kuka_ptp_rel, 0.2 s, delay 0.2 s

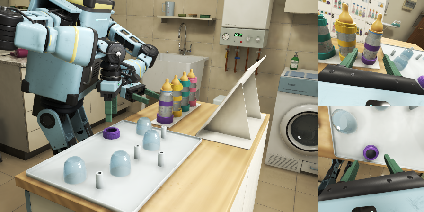R joints 76 94 -79 135 81 -78 39, 271 -407 87, -1 0 -100, 5 -100 0, 75. L joints 76 -9 -114 99 -19 -89 -77, 381 -194 88, 89 -43 -17, -43 -90 -1, 74. Torso joints 498. Base. Camera 509 -1300 416, -8 95 -31, 99 10 5

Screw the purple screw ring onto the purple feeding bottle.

R: PTP_REL {A1 -1.09, A2 -0.46, A3 -0.81, A4 -0.29, A5 -1.43, A6 1.29, A7 0.41}
